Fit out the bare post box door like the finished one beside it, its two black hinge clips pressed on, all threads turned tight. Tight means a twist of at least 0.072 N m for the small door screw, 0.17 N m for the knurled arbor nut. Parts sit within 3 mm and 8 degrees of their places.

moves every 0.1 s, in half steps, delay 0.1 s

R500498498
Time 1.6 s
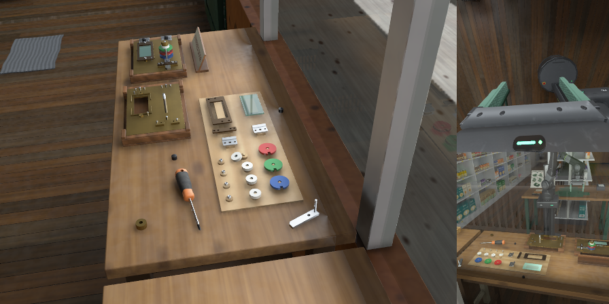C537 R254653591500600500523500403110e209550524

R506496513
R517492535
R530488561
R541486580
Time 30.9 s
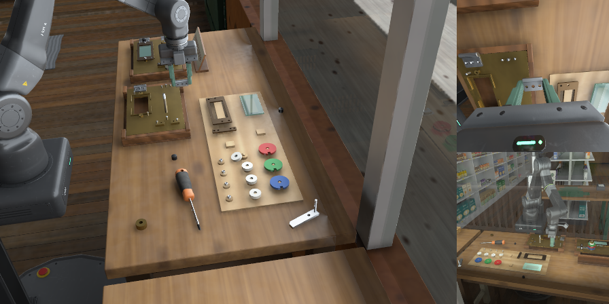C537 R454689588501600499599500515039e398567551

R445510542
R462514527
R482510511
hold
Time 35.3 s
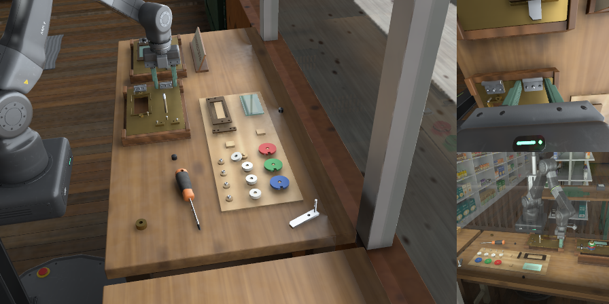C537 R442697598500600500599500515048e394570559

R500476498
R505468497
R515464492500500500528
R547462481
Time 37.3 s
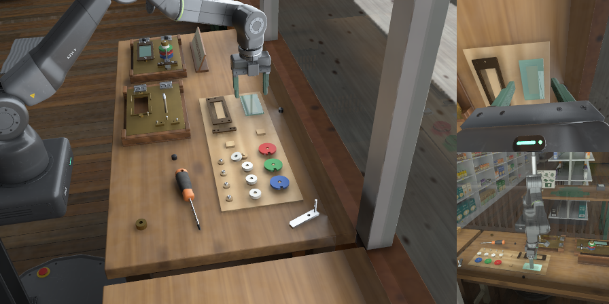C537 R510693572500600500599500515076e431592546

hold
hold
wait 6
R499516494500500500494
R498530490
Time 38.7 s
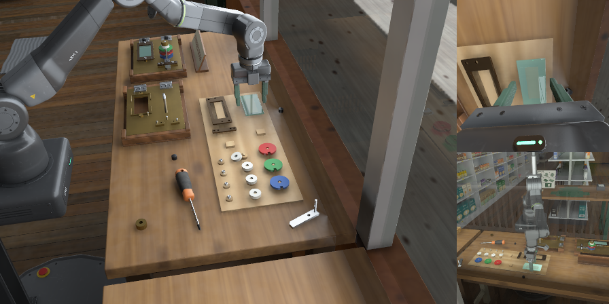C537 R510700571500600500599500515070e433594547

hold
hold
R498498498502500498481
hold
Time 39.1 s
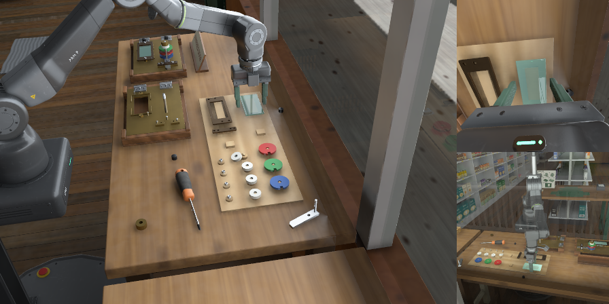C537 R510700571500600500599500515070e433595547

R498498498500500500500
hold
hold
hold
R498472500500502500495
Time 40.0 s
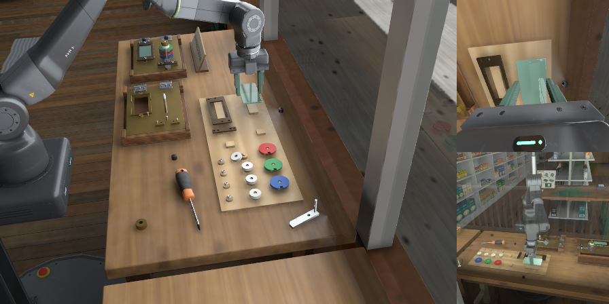C537 R508688571500600500599500514055e430589545

R423432498
R407454500
R399472501
R395488500
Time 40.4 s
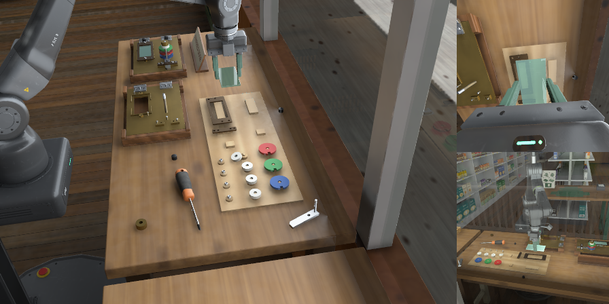C537 R490675571501600500599499514055e416574542

R393496500
R393498500
R393496500
R393498500
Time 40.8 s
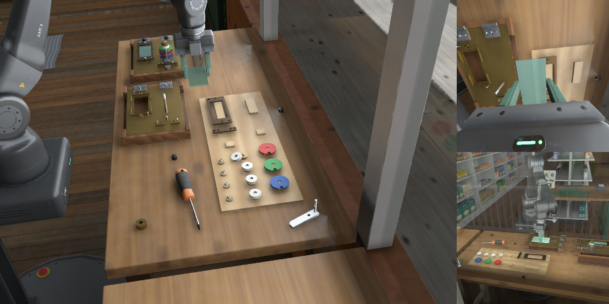C537 R468674572501600500599499514055e401563539

R391500500
R393502500
R395508500
R401524499
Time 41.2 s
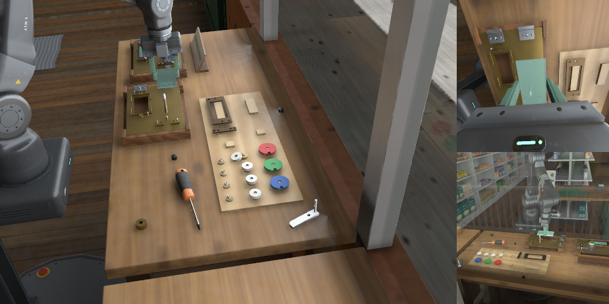C537 R445675572501600500599499514055e387556535

R411538499
R431554500
R452566499
R474564500
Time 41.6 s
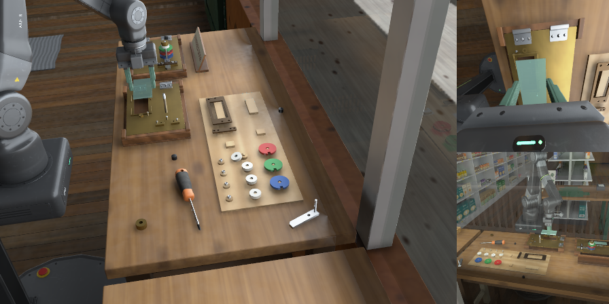C537 R427685572501600500599499514055e380554536

R490550498
R496526497
R498506498
hold
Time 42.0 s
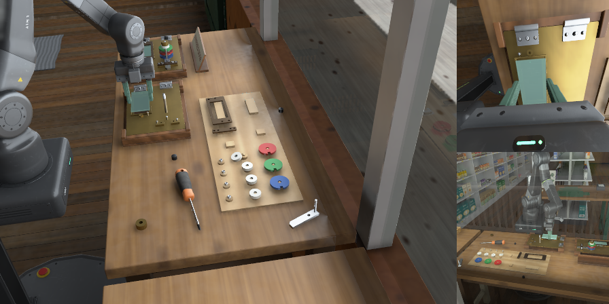C537 R425694572500600500599500514055e384557543

R500498498
hold
hold
hold
R500498498
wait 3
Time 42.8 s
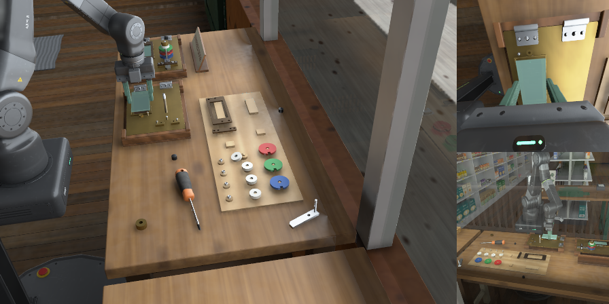C537 R425694572500600500599500514055e384557543

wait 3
R500502500
R498504500500498500500
R498506500
R498508498
R500510498
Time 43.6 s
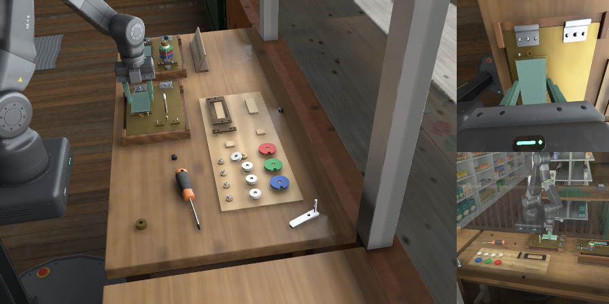C537 R425695573500600500599500515055e384558544

R500510498
hold
hold
R498500498500500500510
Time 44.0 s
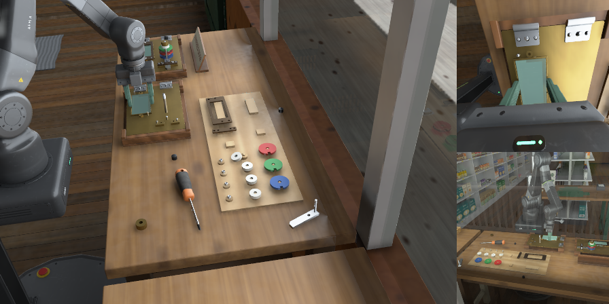C537 R425697573500600500599500515055e385559545

R498500498500500500508
hold
hold
R500500498
hold
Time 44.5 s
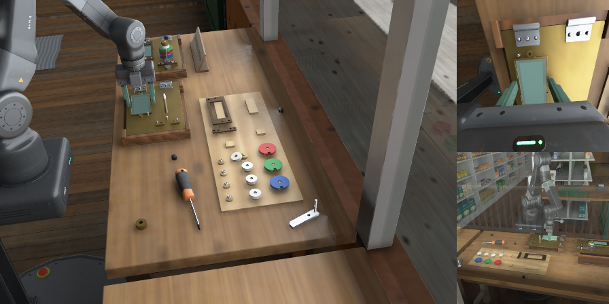C537 R425697573500600500599500515064e385559546

hold
hold
hold
R498494498
R500484498
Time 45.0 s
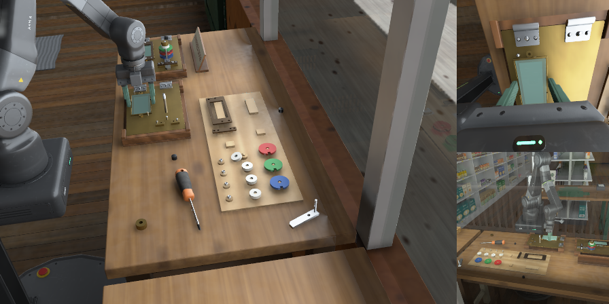C537 R425697573500600500599500515063e385559546

R506470499
R517458496500500500514
R548454493
R581456488
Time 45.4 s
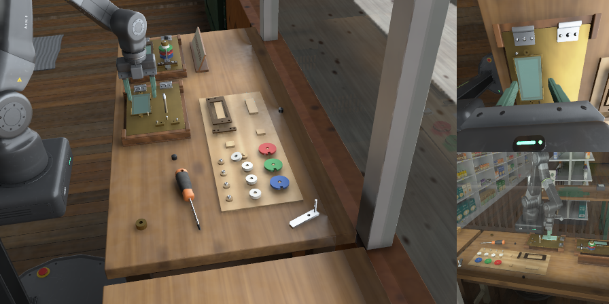C537 R428690572500600500599500515063e383557542

R601470487500498500500
R605484486
R607494486
R607498486500498498500
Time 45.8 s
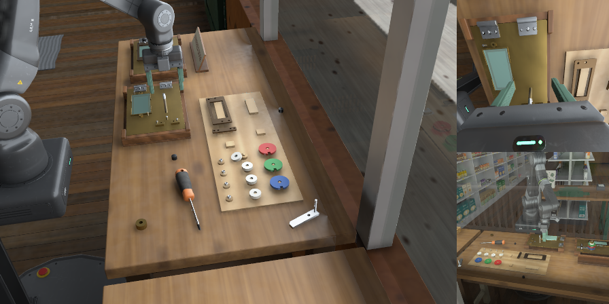C537 R450684570500600500599500516077e391558539

R607502486
R605506486500498498500
R599516487
R587526489
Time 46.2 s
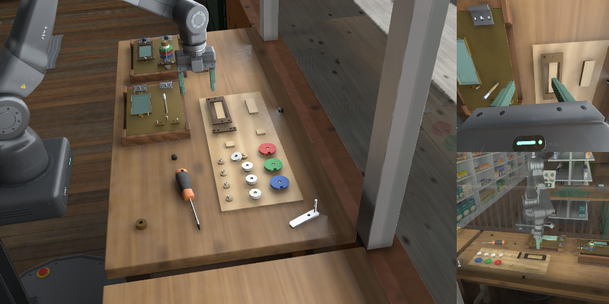C537 R473685567500600500599500517077e406566540

R560534491
R531536495
R510524498
hold
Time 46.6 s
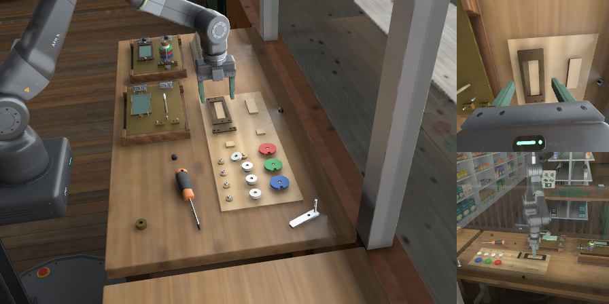C537 R485693566500600500599500517077e417574542

hold
hold
hold
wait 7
R497512493500500500494
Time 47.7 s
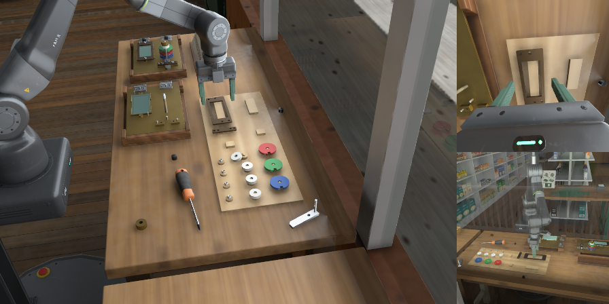C537 R485693566501600500599499517077e417575543

R498528490
R500532490
R499524494
R498514498
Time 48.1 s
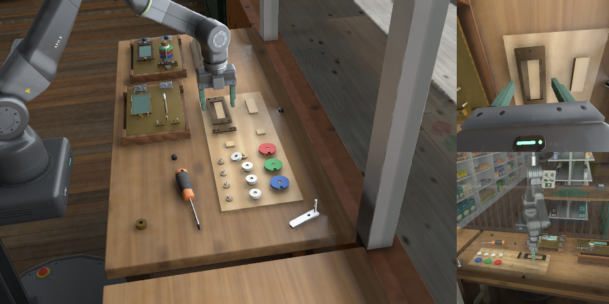C537 R485699565500600500599500517071e419577543

R498508500
hold
hold
R498498498500500500480
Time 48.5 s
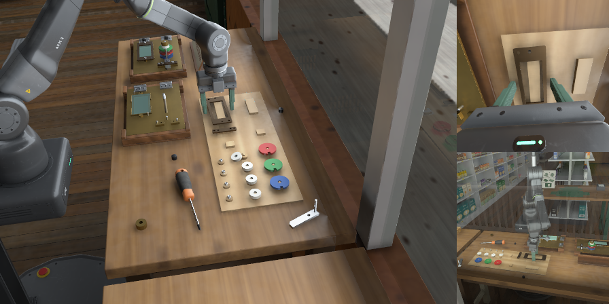C537 R485700565501600500599499517071e420578544

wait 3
R498498498500500500492
hold
hold
R498488500
R498476500
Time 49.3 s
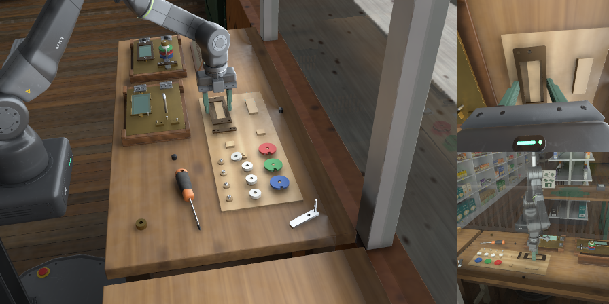C537 R485700565500600500599500517057e420578544

R498464500
R494452499
R478428501
R459410502
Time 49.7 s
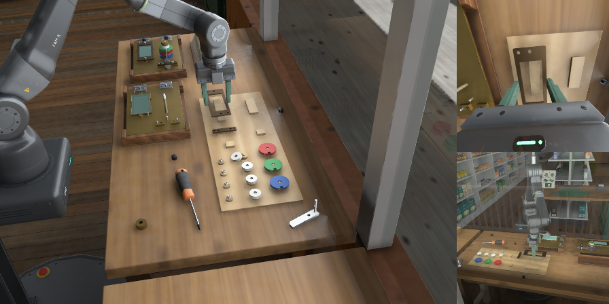C537 R484692565500600500599500517057e417575542

R432418506
R410442509
R395468510500502502500
R389486511
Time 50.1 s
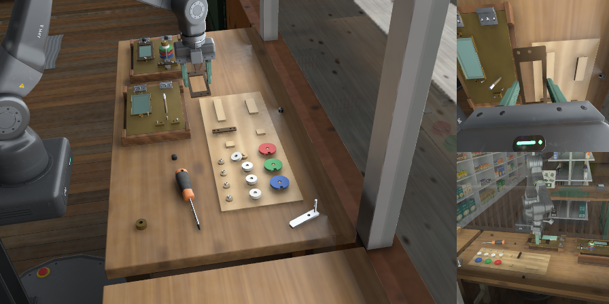C537 R468677567501600500599499517057e402563537

R387496511
R387498511500502500500
R387506511
R391518512502502500500
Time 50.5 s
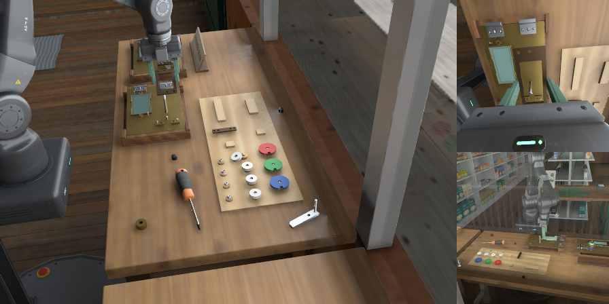C537 R444676569501600500599499515057e387555535

R409540511
R432556506
R461560502500500502500
R482550501
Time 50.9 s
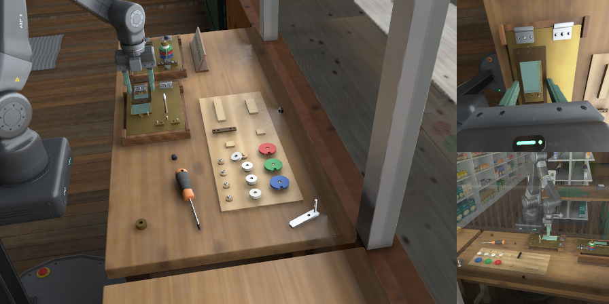C537 R426686572501600500599499515057e380554537

R494528499
R498508498
hold
hold
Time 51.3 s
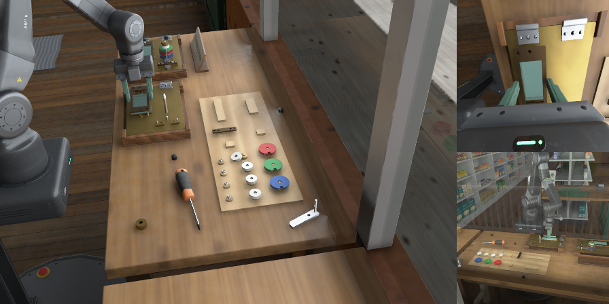C537 R425692572500600500599500515057e383556541

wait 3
R500500498
R500504500
R500506500
R500506498
R498506498
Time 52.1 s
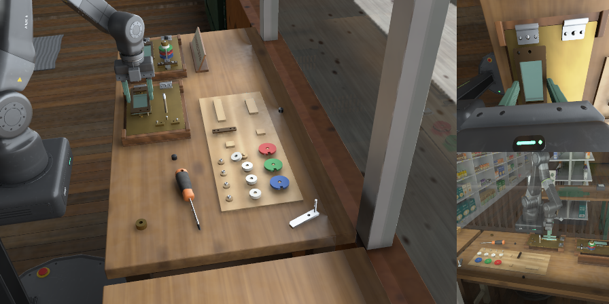C537 R425693572500600500599500515057e383557542

R498508498
R498508498
R500508498
R500506498
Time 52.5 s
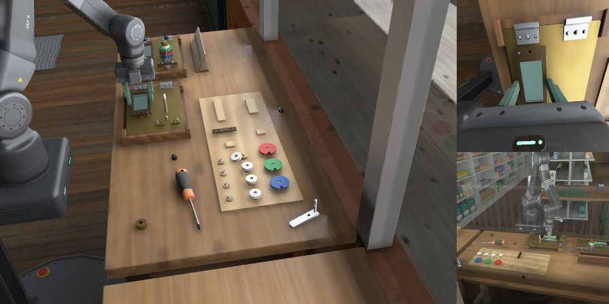C537 R425695572500600500599500515057e384558544

hold
R498500498
hold
hold
R498500498500500500510
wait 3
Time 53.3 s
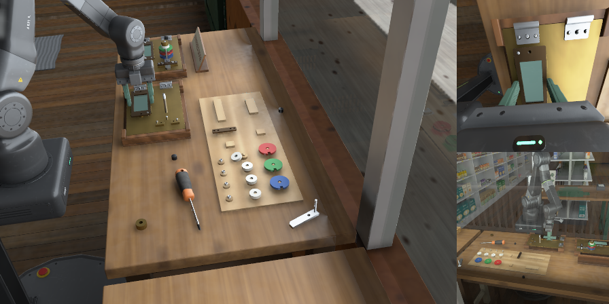C537 R425695572500600500599500515057e385558544

hold
hold
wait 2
R500492498
R500484498
